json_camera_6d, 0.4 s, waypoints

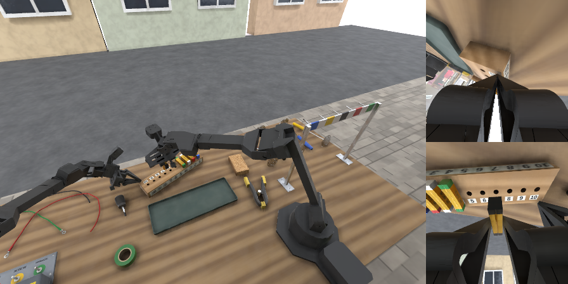R -208 80 777, -36 42 83, -71 45 -53, 15. L -312 159 788, 77 31 55, -51 -20 83, 0. Camera 1478, 0 -76 -64
{"right": {"position": [-0.208, 0.080, 0.777], "rotation": [0.602, 0.786, -0.142, -0.715, 0.451, -0.535], "gripper": 0.015}, "left": {"position": [-0.312, 0.159, 0.788], "rotation": [-0.367, 0.930, -0.006, -0.515, -0.197, 0.834], "gripper": 0.000}}

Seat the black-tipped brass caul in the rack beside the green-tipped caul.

{"right": {"position": [-0.177, 0.067, 0.809], "rotation": [0.592, 0.792, -0.151, -0.726, 0.443, -0.526], "gripper": 0.005}, "left": {"position": [-0.312, 0.159, 0.788], "rotation": [-0.368, 0.930, -0.007, -0.514, -0.198, 0.834], "gripper": 0.000}}
